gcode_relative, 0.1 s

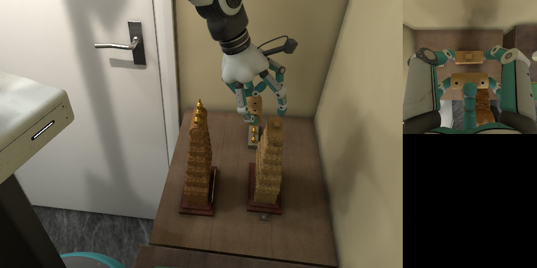R 490 437 293, 38 11 -92, -54 -78 -32, 66, tips 0 -58 147, 55 -17 146, 27 36 148, 12 -17 93, -43 -15 147. Base. Camera 623 -163 753, -31 67 -67, 91 42 0

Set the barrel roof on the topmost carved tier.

G91 G1 X2.6 Y1.1 Z-1.8 A0.1 B0.2 C-0.1 S51.2
